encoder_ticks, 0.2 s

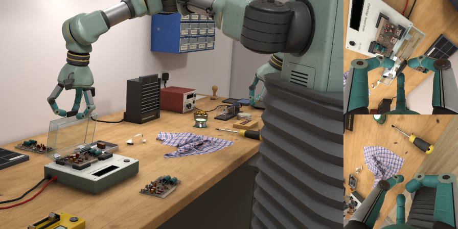R joints 72 24 -77 111 -152 96 14, 521 -2 921, 36 29 -89, -68 -57 -46, 9, tips 0 0 147, 16 9 109, -16 10 108. L joints 104 15 110 97 67 74 -28, 363 618 923, 12 10 -99, -25 96 7, 32, tips 0 24 132, 21 -12 132, -21 -12 133. Torso joints 368. Camera -817 650 1215, 94 -25 -23, -25 -97 4
2863,2325,1169,3307,315,3142,2206,9,0,0,147,16,9,109,-16,10,108,3235,2221,3294,3153,2814,2887,1732,32,0,24,132,21,-12,132,-21,-12,133,368

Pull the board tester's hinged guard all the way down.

2864,2324,1169,3305,315,3142,2206,10,0,0,147,17,9,109,-16,10,109,3241,2188,3333,3335,3043,2833,1520,45,0,30,133,26,-15,133,-26,-15,133,368
